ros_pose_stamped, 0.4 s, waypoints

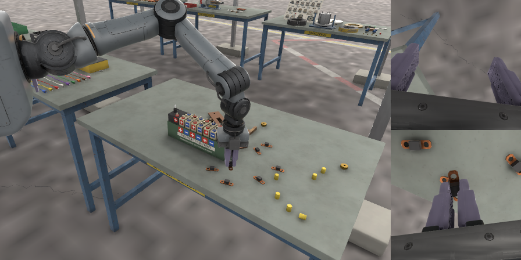R -168 -694 80, 0 0 -100, -36 -93 0, 12. L 578 -52 148, 0 0 -100, 0 100 0, 94. Base. Camera -808 -280 660, 78 -35 -52, -40 -91 1
right_pose: {position: {x: -0.1684, y: -0.6937, z: 0.0802}, orientation: {x: 0.983, y: -0.184, z: 0.000, w: 0.000}}
right_gripper: {position: 0.0119}
left_pose: {position: {x: 0.5782, y: -0.0521, z: 0.1476}, orientation: {x: 0.000, y: 1.000, z: 0.000, w: 0.000}}
left_gripper: {position: 0.0940}
base: {forward: 0.0000, left: 0.0000, turn_left: 0.000}

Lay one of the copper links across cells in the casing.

right_pose: {position: {x: -0.0906, y: -0.6783, z: 0.1121}, orientation: {x: 0.877, y: -0.480, z: 0.001, w: -0.002}}
right_gripper: {position: 0.0000}
left_pose: {position: {x: 0.5780, y: -0.0519, z: 0.1476}, orientation: {x: 0.000, y: 1.000, z: 0.000, w: 0.000}}
base: {forward: 0.0002, left: 0.0000, turn_left: 0.000}
